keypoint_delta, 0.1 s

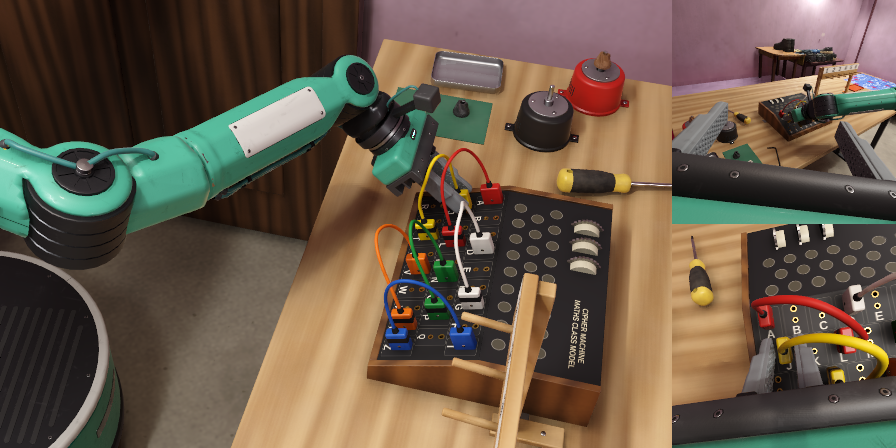R 176 848 873, 74 64 -19, -25 0 -97, 20. L -78 559 1283, 62 7 -78, -79 6 -61, 110. Camera 925, 2 72 69, 100 -2 0

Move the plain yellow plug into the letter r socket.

R501502500500501499500501499 L500500500500500500500499500
